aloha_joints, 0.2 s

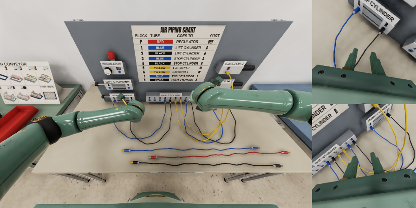R joints 86 44 -92 123 80 -123 -31, 505 -227 1008, 60 -32 -73, -48 -88 -1, 34. L joints 64 27 -83 104 63 -124 -35, 526 160 904, 58 35 -74, 50 -86 -1, 34. Torso joints 350. Base. Head 0 47. Camera 142 0 1386, 68 0 -73, 0 -100 0
[1.123, 0.479, -1.454, 1.818, 1.092, -2.165, -0.603, 0.31, 1.498, 0.772, -1.601, 2.152, 1.401, -2.145, -0.546, 0.31, 0.350, 0.000, 0.000, 0.000, 0.001, 0.822]

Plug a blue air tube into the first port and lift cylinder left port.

[1.061, 0.426, -1.415, 1.829, 1.240, -2.436, -0.325, 0.31, 1.595, 0.867, -1.615, 2.233, 1.619, -2.301, -0.354, 0.31, 0.350, 0.000, 0.000, 0.000, 0.001, 0.821]
